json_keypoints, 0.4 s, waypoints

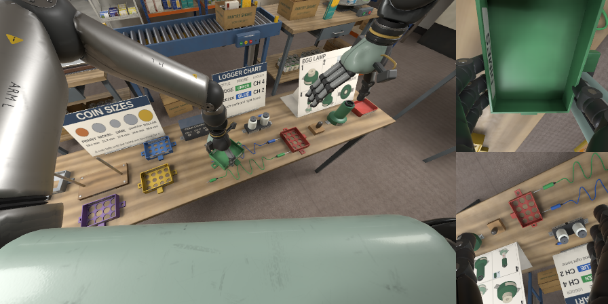R 482 -340 1144, 0 0 -100, 0 100 0, 126, tips 0 -75 145, 23 74 147, 0 74 147, -23 74 147. L 448 8 874, -6 -7 -100, -72 -69 9, 90, tips 0 56 145, 23 -52 147, 0 -52 147, -23 -52 147. Base. Camera 123 -5 1443, 52 -2 -86, -4 -100 0
{"right": {"points": [482.0, -340.6, 1263.8, 481.7, -413.5, 1143.6, 481.8, -267.4, 1143.9], "thumb": [0.0, -75.3, 145.1], "index": [23.0, 73.6, 146.7], "middle": [0.0, 73.6, 146.7], "ring": [-23.0, 73.6, 146.7]}, "left": {"points": [455.8, 16.2, 993.9, 408.6, -29.6, 879.4, 488.2, 46.0, 869.3], "thumb": [0.0, 55.6, 144.7], "index": [23.0, -52.3, 146.5], "middle": [0.0, -52.3, 146.5], "ring": [-23.0, -52.2, 146.5]}, "base": [0.0, 0.0, 0.000]}

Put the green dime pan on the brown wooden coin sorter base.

{"right": {"points": [482.9, -340.1, 1263.4, 482.7, -413.1, 1143.4, 482.7, -267.0, 1143.5]}, "left": {"points": [455.2, 46.8, 1029.2, 451.6, -11.7, 914.1, 458.5, 83.5, 905.4], "thumb": [0.0, 19.4, 140.6], "index": [23.0, -30.9, 145.5], "middle": [0.0, -30.9, 145.6], "ring": [-23.0, -30.8, 145.5]}, "base": [-0.2, -0.3, 0.000]}
